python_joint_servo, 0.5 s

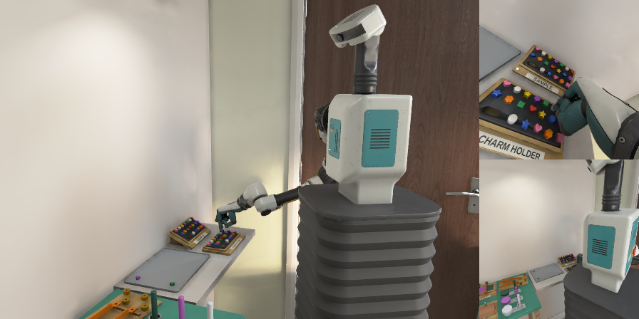R joints -24 36 102 -6 -36 61, 368 -443 861, 24 -2 -97, 86 -47 22, 0, tips 21 44 80, 18 46 124, 6 44 75, -10 40 66, -22 39 59. Torso joints 453. Base. Camera 451 1014 1445, -11 -98 -19, -99 11 0
arm.servo_j([-0.426, 0.628, 1.774, -0.110, -0.634, 1.068])
arm.gripper.move(0.000)
arm.move_thumb(0.021, 0.044, 0.080)
arm.move_index(0.018, 0.046, 0.124)
arm.move_middle(0.006, 0.044, 0.075)
arm.move_ring(-0.010, 0.040, 0.066)
arm.move_little(-0.022, 0.039, 0.059)
torso.move(0.453)
base.move(0.000, 0.000, 0.000)

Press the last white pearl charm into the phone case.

arm.servo_j([-0.436, 0.643, 1.806, -0.086, -0.681, 1.068])
arm.move_index(0.016, 0.049, 0.125)
arm.move_ring(-0.010, 0.040, 0.067)
